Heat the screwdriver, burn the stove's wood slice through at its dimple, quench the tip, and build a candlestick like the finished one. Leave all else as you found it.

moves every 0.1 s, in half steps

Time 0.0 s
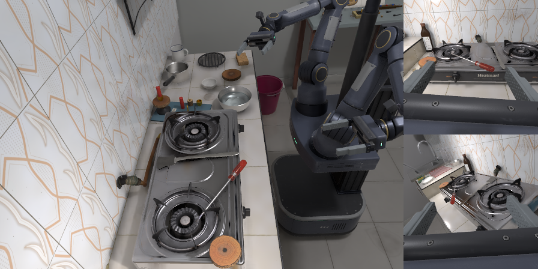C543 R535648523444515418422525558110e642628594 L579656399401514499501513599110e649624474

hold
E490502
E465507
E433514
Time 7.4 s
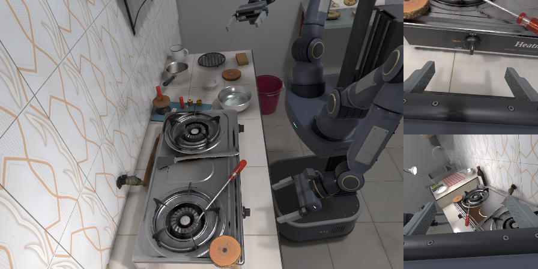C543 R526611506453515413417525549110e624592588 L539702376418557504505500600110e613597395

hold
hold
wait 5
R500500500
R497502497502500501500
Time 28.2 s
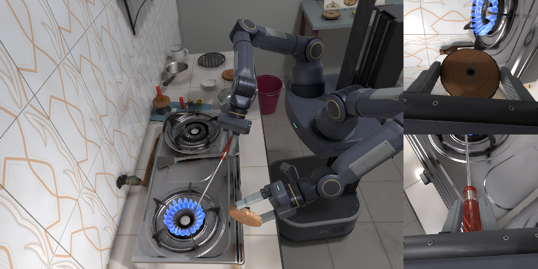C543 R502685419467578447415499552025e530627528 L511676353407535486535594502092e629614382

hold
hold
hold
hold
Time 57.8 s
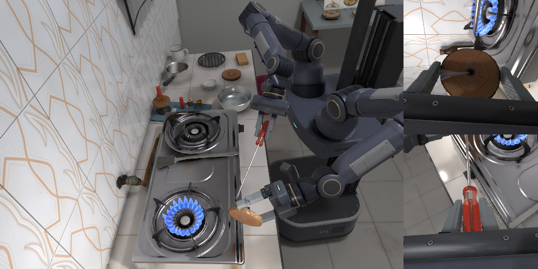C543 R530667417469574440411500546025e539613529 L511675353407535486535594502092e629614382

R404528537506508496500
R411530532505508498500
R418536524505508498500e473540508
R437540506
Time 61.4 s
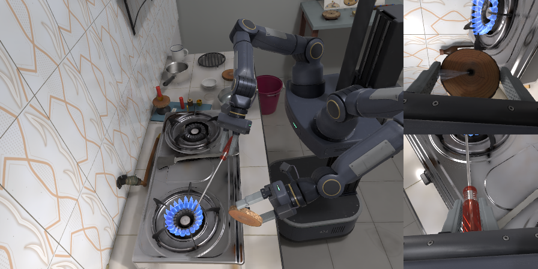C543 R502685419467578446415500552025e530627528 L511675353407535486535594502092e629613382

hold
hold
hold
hold
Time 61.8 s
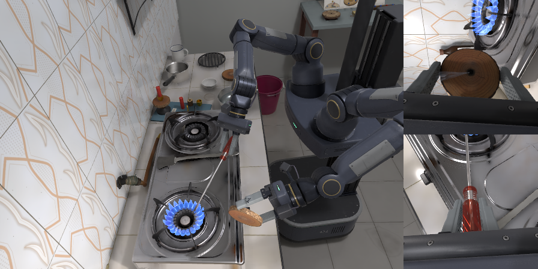C543 R502685419467578446415500552025e530627528 L511675353407535486535594502092e629613382

hold
hold
hold
hold
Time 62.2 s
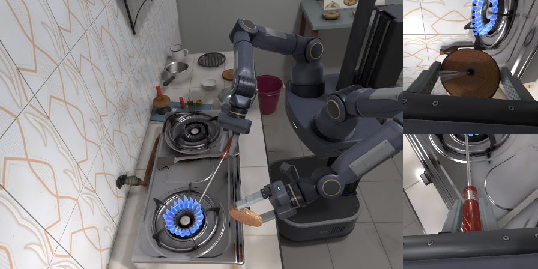C543 R502685419467578446415500552025e530627528 L511675353407535486535594502092e629613382

hold
hold
hold
hold
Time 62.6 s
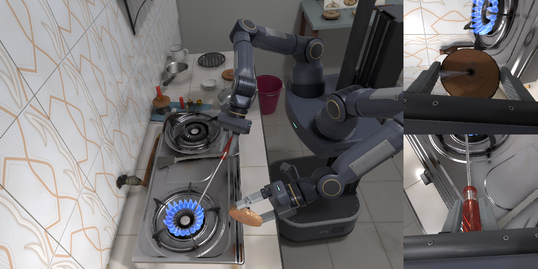C543 R502685419467578446415500552025e530627528 L511675353407535486535594502092e629613382

hold
hold
hold
hold
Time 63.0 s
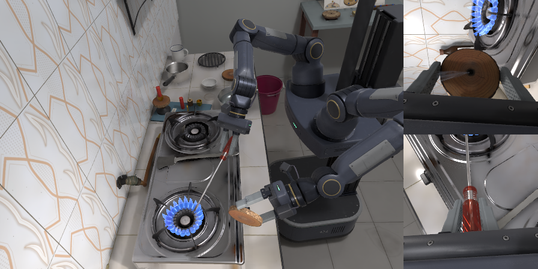C543 R502685419467578446415500552025e530627528 L511675353407535486535594502092e629613382

hold
hold
hold
hold
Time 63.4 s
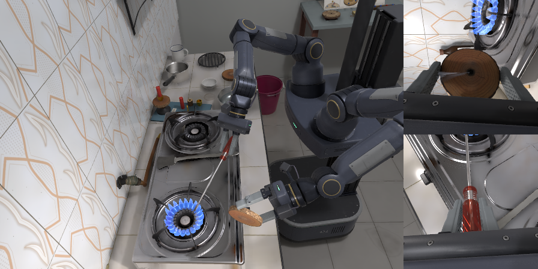C543 R502685419467578446415500552025e530627528 L511675353407535486535594502092e629613382

hold
hold
hold
hold
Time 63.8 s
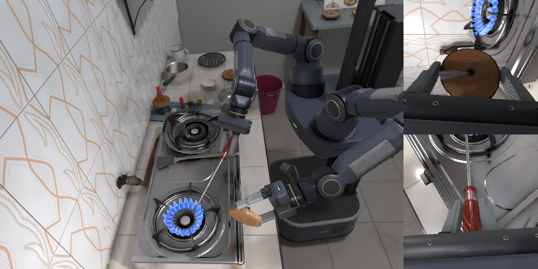C543 R502685419467578446415500552025e530627528 L511675353407535486535594502092e629613382

hold
hold
hold
hold
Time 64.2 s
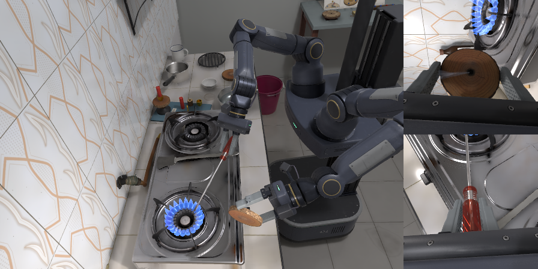C543 R502685419467578446415500552025e530627528 L511675353407535486535594502092e629613382

hold
hold
hold
hold
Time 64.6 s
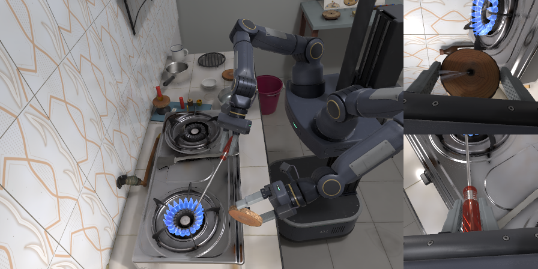C543 R502685419467578446415500552025e530627528 L511675353407535486535594502092e629613382

hold
hold
hold
hold
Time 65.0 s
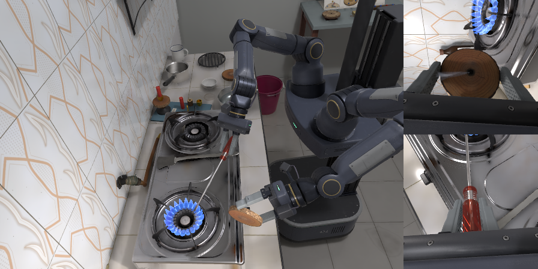C543 R502685419467578446415500552025e530627528 L511675353407535486535594502092e629613382

hold
hold
hold
hold
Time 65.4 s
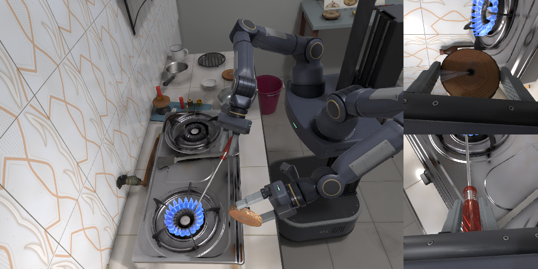C543 R502685419467578446415500552025e530627528 L511675353407535486535594502092e629613382

hold
hold
hold
hold
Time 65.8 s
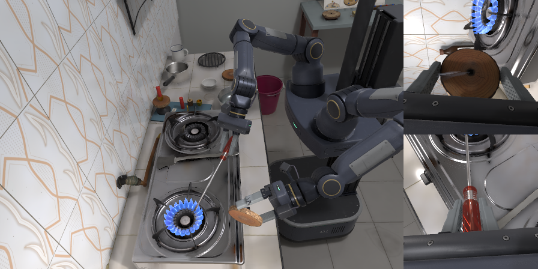C543 R502685419467578446415500552025e530627528 L511675353407535486535594502092e629613382

hold
hold
hold
hold
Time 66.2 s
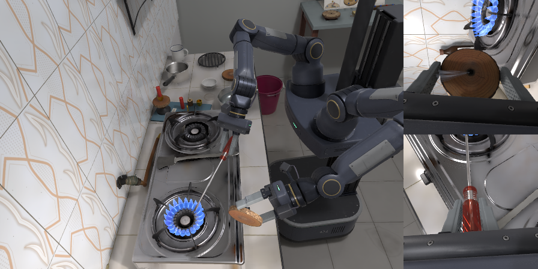C543 R502685419467578446415500552025e530627528 L511675353407535486535594502092e629613382

hold
hold
hold
hold
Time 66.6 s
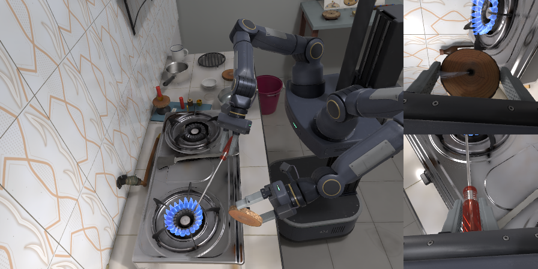C543 R502685419467578446415500552025e530627528 L511675353407535486535594502092e629613382

hold
hold
hold
hold
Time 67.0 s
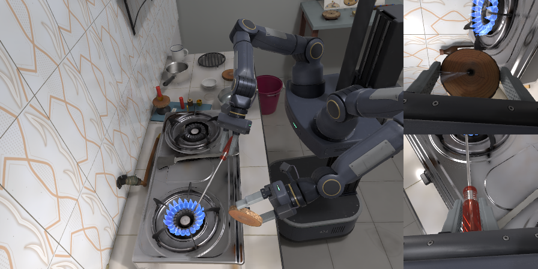C543 R502685419467578446415500552025e530627528 L511675353407535486535594502092e629613382

hold
hold
hold
hold
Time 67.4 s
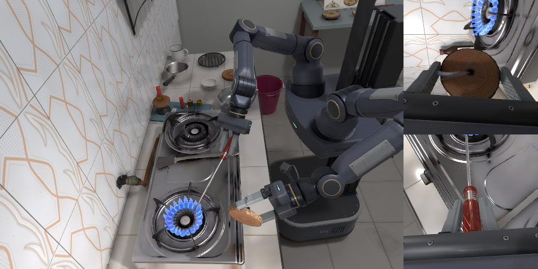C543 R502685419467578446415500552025e530627528 L511675353407535486535594502092e629613382

hold
hold
hold
hold
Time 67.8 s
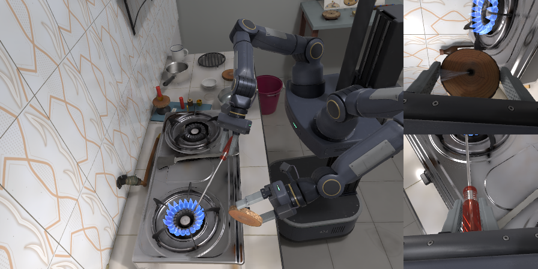C543 R502685419467578446415500552025e530627528 L511675353407535486535594502092e629613382

hold
hold
hold
hold
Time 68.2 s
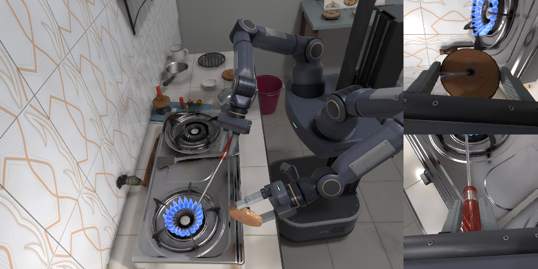C543 R502685419467578446415500552025e530627528 L511675353407535486535594502092e629613382

hold
hold
hold
hold
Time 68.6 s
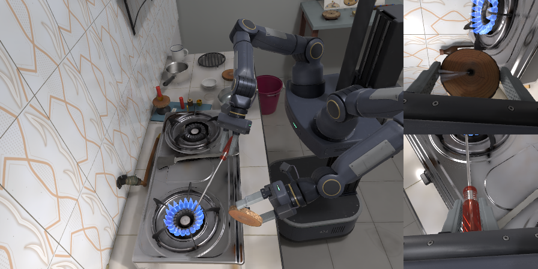C543 R502685419467578446415500552025e530627528 L511675353407535486535594502092e629613382

hold
hold
hold
hold
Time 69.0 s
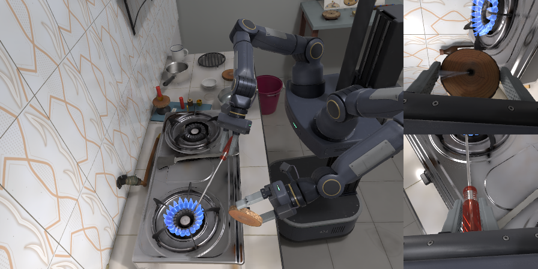C543 R502685419467578446415500552025e530627528 L511675353407535486535594502092e629613382

hold
hold
hold
hold
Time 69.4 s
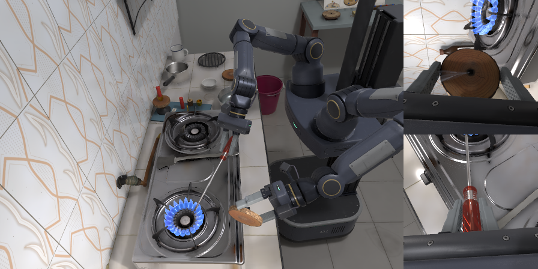C543 R502685419467578446415500552025e530627528 L511675353407535486535594502092e629613382

hold
hold
hold
hold
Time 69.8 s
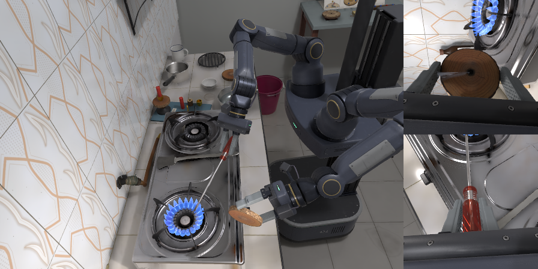C543 R502685419467578446415500552025e530627528 L511675353407535486535594502092e629613382

hold
hold
hold
hold
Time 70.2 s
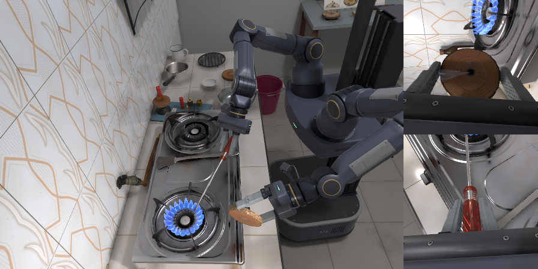C543 R502685419467578446415500552025e530627528 L511675353407535486535594502092e629613382

hold
hold
hold
hold
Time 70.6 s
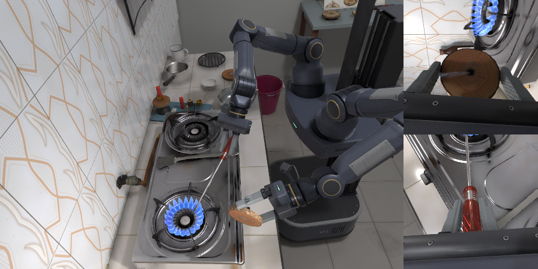C543 R502685419467578446415500552025e530627528 L511675353407535486535594502092e629613382

hold
hold
hold
hold
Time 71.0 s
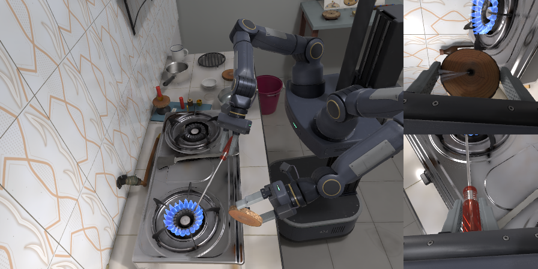C543 R502685419467578446415500552025e530627528 L511675353407535486535594502092e629613382

hold
hold
hold
hold
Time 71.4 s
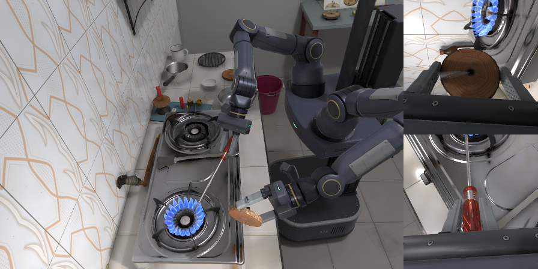C543 R502685419467578446415500552025e530627528 L511675353407535486535594502092e629613382

hold
hold
hold
hold
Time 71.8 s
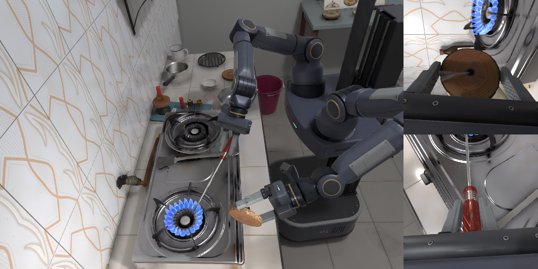C543 R502685419467578446415500552025e530627528 L511675353407535486535594502092e629613382

hold
hold
hold
hold
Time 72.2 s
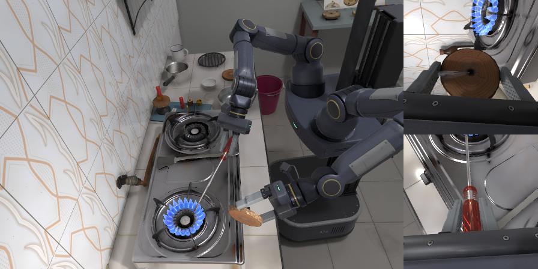C543 R502685419467578446415500552025e530627528 L511675353407535486535594502092e629613382

hold
hold
hold
hold
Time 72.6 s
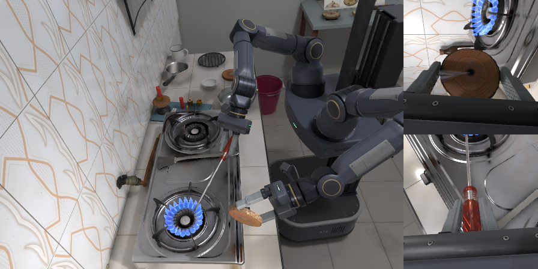C543 R502685419467578446415500552025e530627528 L511675353407535486535594502092e629613382

hold
hold
hold
hold
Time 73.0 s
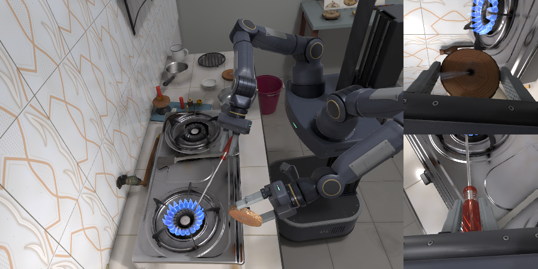C543 R502685419467578446415500552025e530627528 L511675353407535486535594502092e629613382

hold
hold
hold
hold
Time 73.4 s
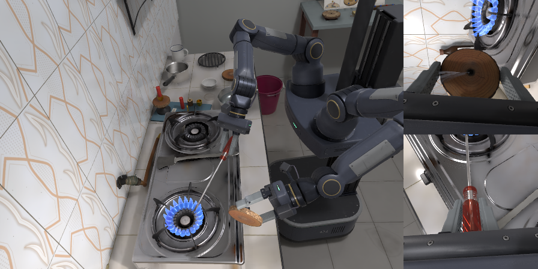C543 R502685419467578446415500552025e530627528 L511675353407535486535594502092e629613382

hold
hold
hold
hold
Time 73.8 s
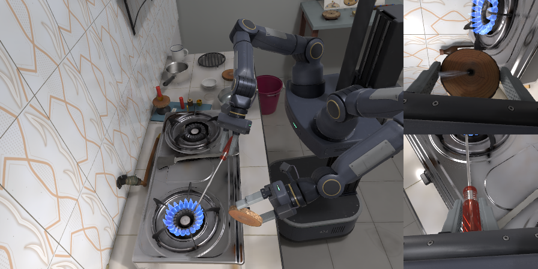C543 R502685419467578446415500552025e530627528 L511675353407535486535594502092e629613382

hold
hold
hold
hold
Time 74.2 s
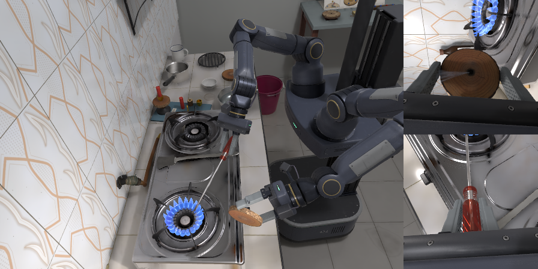C543 R502685419467578446415500552025e530627528 L511675353407535486535594502092e629613382

hold
hold
hold
hold
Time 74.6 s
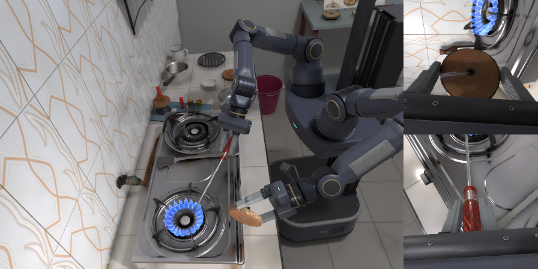C543 R502685419467578446415500552025e530627528 L511675353407535486535594502092e629613382

hold
hold
hold
hold
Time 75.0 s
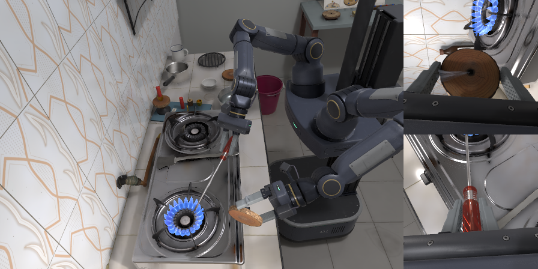C543 R502685419467578446415500552025e530627528 L511675353407535486535594502092e629613382

hold
hold
hold
hold
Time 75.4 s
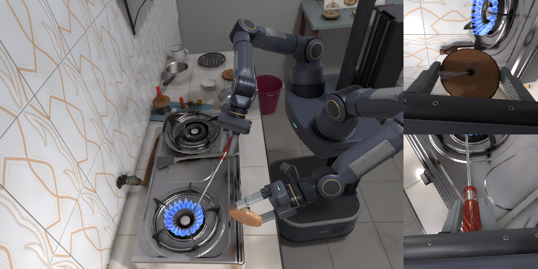C543 R502685419467578446415500552025e530627528 L511675353407535486535594502092e629613382

R508482512
R515466521
R532450527
R552442522497498501500
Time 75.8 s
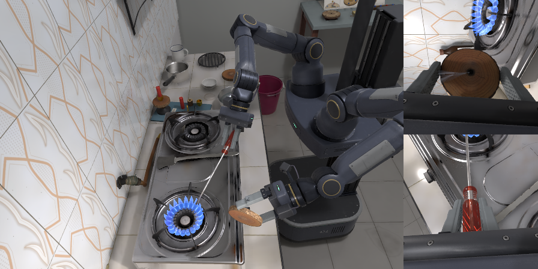C543 R506679423467578446415500552025e531623532 L511675353407535486535594502092e629613382

R573448507497494503500
R586460491497492503500
R596464480495492502500
R592468478494492504500
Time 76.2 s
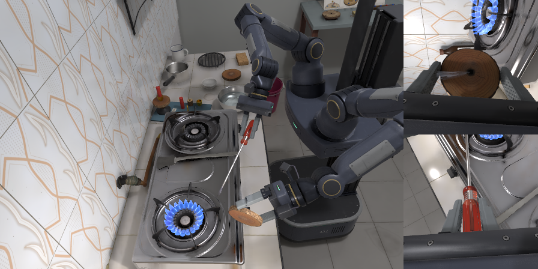C543 R524669421468575442412500548025e537614533 L511675353407535486535594502092e629614382

R590470477494492504500
R585472473495492502500
R551484461496496500500
R517496451496498500500
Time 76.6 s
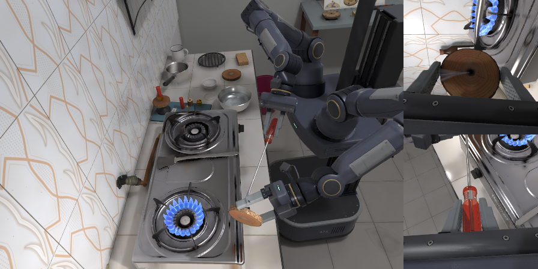C543 R540664414470573438410500544025e542610527 L511675353407535486535594502092e629614382

R495502456497498501500
R490502467
R493500486
R499498497
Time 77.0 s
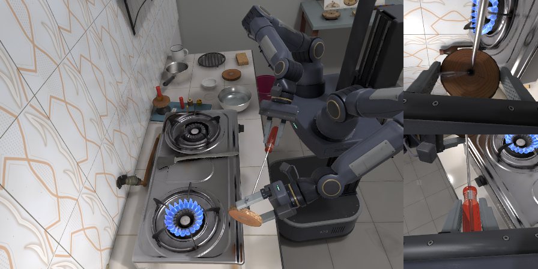C543 R538665407470572437410500543025e542613520 L511675353407535486535594502092e629614382

hold
hold
R500500496
R497500488
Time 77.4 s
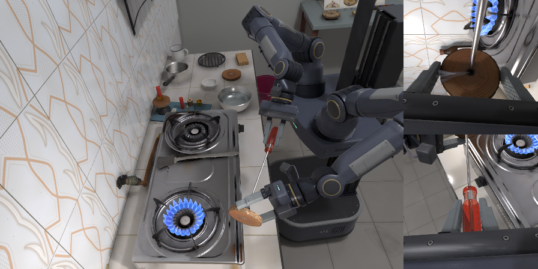C543 R538665406470572437410500543025e542613520 L511675353407535486535594502092e629613382

R495502485
R495500487
R495500487
R495500487
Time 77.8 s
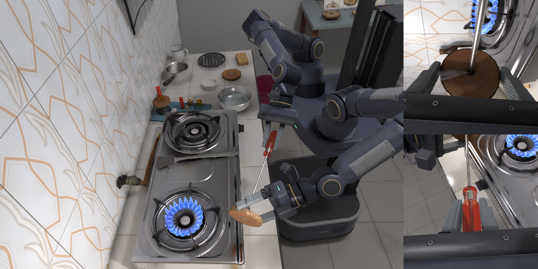C543 R536666403470572437410500543025e542615517 L511675352407535486535594502092e629614382

hold
R497500497
hold
hold
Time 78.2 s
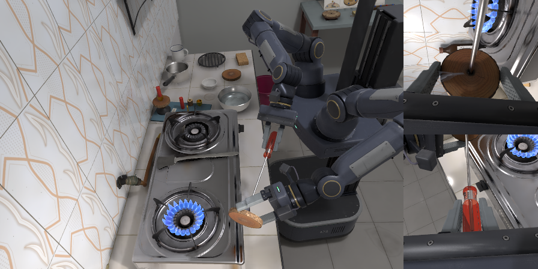C543 R536666402470572437410500543025e542615516 L511676351408535485535594502092e629614382

hold
hold
hold
hold
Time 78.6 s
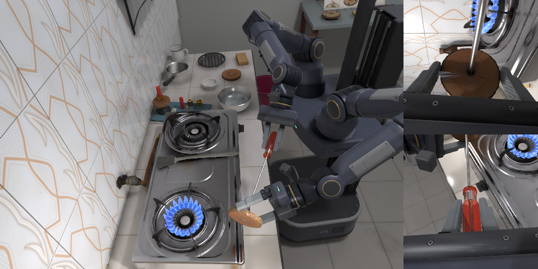C543 R536666402470572437410500543025e542616516 L511676352407535486535594502092e629614382

hold
hold
hold
hold
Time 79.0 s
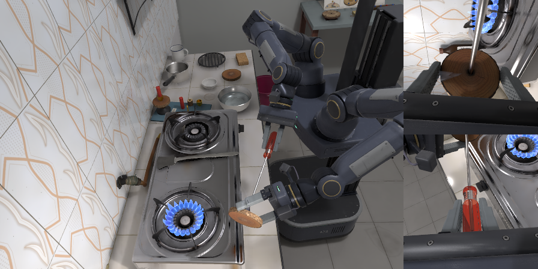C543 R536666402470572437410500543025e542616516 L511676352407535486535594502092e629614382

hold
hold
hold
hold
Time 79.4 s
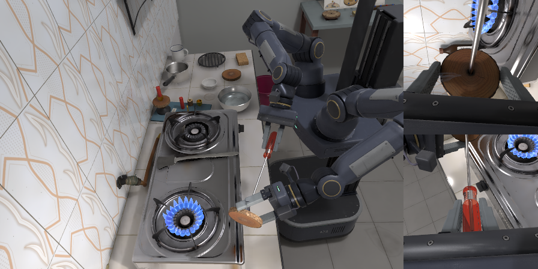C543 R536666402470572437410500543025e542616516 L511676352407535486535594502092e629614382

hold
hold
hold
hold
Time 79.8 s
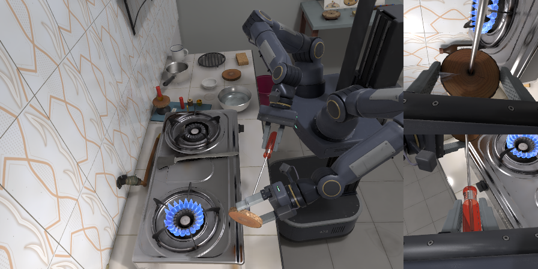C543 R536666402470572437410500543025e542616516 L511676352407535486535594502092e629614382

hold
hold
hold
hold
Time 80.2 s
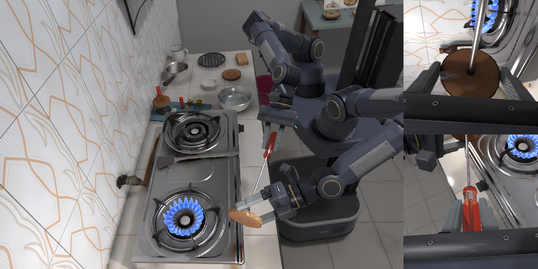C543 R536666402470572437410500543025e542616516 L511676352407535486535594502092e629614382

hold
hold
hold
hold
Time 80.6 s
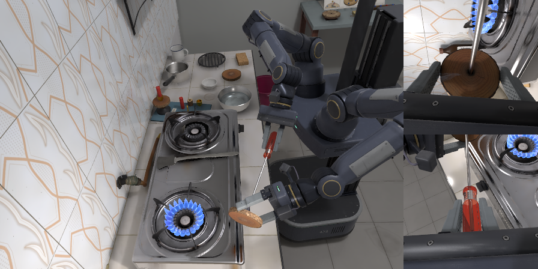C543 R536666402470572437410500543025e542616516 L511676352407535486535594502092e629614382

hold
hold
hold
hold
